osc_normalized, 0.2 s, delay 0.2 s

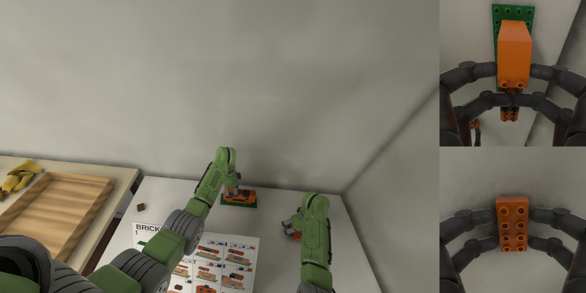R 467 -297 746, -1 0 -100, -18 98 0, 34, tips 19 -25 130, 18 25 131, -18 25 131, -18 -25 131. L 594 3 834, 3 -18 -98, 100 5 2, 29, tips 18 23 130, 18 -22 130, -18 -7 126, -18 7 126. Base. Camera 116 9 1585, 72 9 -69, 13 -99 0

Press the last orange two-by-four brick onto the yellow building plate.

[-0.002, -0.003, 0.002, 0.000, 0.000, 0.000, 0.78, 0.000, 0.013, -0.008, 0.000, -0.002, -0.013, 0.000, 0.001, -0.015, 0.000, 0.007, -0.015, -0.005, 0.011, 0.105, 0.009, 0.001, 0.014, 0.27, 0.000, 0.048, 0.012, 0.000, -0.060, 0.016, 0.000, -0.103, 0.018, 0.000, 0.100, 0.018, 0.000, 0.000, 0.000]
